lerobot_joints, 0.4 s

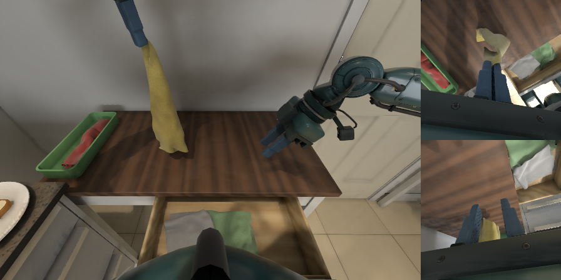R joints 102 60 -94 118 -70 66 -26, 410 -142 992, 8 48 -87, -99 14 -1, 30. L joints 135 28 -106 74 123 -96 -2, 499 143 1209, 17 -11 -98, -73 -68 -5, 2. Torso joints 345. Base. Head 0 42. Camera 113 0 1280, 74 0 -67, 0 -100 0
{"right_j1.pos": 101.7, "right_j2.pos": 59.9, "right_j3.pos": -93.6, "right_j4.pos": 118.3, "right_j5.pos": -70.1, "right_j6.pos": 65.9, "right_j7.pos": -25.6, "right_grip.pos": 28, "left_j1.pos": 134.7, "left_j2.pos": 28.1, "left_j3.pos": -105.9, "left_j4.pos": 74.1, "left_j5.pos": 123.4, "left_j6.pos": -95.6, "left_j7.pos": -1.9, "left_grip.pos": 1, "t1.pos": 345.3, "forward.pos": 0.0, "left.pos": 0.0, "turn_left.pos": 0.0, "pan.pos": 0.0, "tilt.pos": 41.9}

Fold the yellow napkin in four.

{"right_j1.pos": 98.6, "right_j2.pos": 62.8, "right_j3.pos": -92.8, "right_j4.pos": 120.5, "right_j5.pos": -69.8, "right_j6.pos": 58.6, "right_j7.pos": -24.5, "right_grip.pos": 25, "left_j1.pos": 135.9, "left_j2.pos": 25.5, "left_j3.pos": -106.0, "left_j4.pos": 70.2, "left_j5.pos": 126.1, "left_j6.pos": -96.9, "left_j7.pos": 13.1, "left_grip.pos": 3, "t1.pos": 345.3, "forward.pos": -0.1, "left.pos": 0.0, "turn_left.pos": 0.0, "pan.pos": 0.0, "tilt.pos": 42.0}
